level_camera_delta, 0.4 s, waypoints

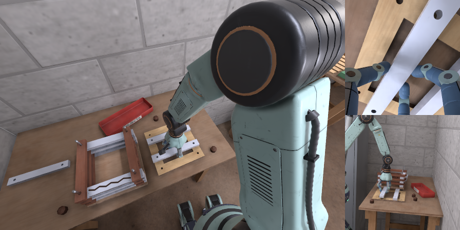R 14 643 284, 0 100 -2, -37 2 93, 33, tips 0 -30 146, 17 14 144, -17 14 144. Base. Head -13 53. Camera 681, 0 80 61, 100 0 0

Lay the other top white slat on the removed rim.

R500512500500500500485t500510497i496495498m504495498 B500500500
